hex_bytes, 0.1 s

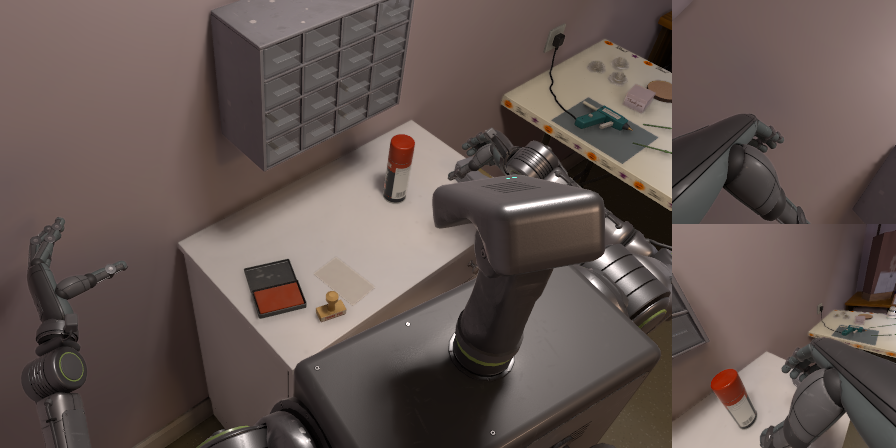R 343 1000 1161, -59 74 31, 44 -3 90, 87, tips 18 4 149, 25 109 149, 5 109 149, -15 111 145, -32 108 129. L -403 926 798, 41 9 91, 85 31 -42, 114, tips 18 13 147, 25 -124 148, 5 -124 149, -15 -125 145, -33 -123 122. Camera 1209, 4 73 69, 100 -5 0

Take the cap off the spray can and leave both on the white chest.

7E485C8F98438837CB365800800800800800800800800800800800800800800800800800800800800800000800800800800800800800800800800800800800800800
